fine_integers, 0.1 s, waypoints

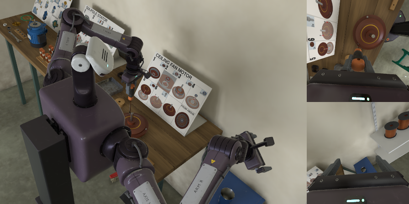R 464 -461 426, 81 -9 -57, -34 -88 -33, 110. L 466 264 208, -1 4 -100, -98 -21 0, 31. Base. Camera -334 -700 1266, 53 52 -67, 75 -65 9
46390,-46150,42602,-25740,7053,-13736,11000,46556,26361,20761,-24255,19547,573,3148,0,0,0

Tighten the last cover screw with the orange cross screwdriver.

46427,-46140,42607,-25739,7047,-13754,11000,46611,26408,20912,-21508,22556,367,2188,-1,-63,-1
